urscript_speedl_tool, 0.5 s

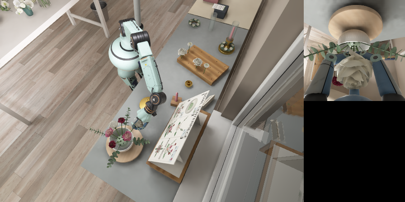R -177 1066 432, -61 70 -38, 15 -36 -92, 2, tips 0 -10 144, 7 4 144, -7 4 144. Base. Camera 1236, -6 87 50, 100 7 0

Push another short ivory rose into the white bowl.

speedl(in_tool([-0.001, -0.001, 0.026, 0.00, 0.00, 0.00]), a=5)
rq_move(255)
set_thumb([0.000, 0.000, 0.000])
set_index([0.000, 0.000, 0.000])
set_middle([0.000, 0.000, 0.000])
set_base([0.000, 0.000, 0.000])
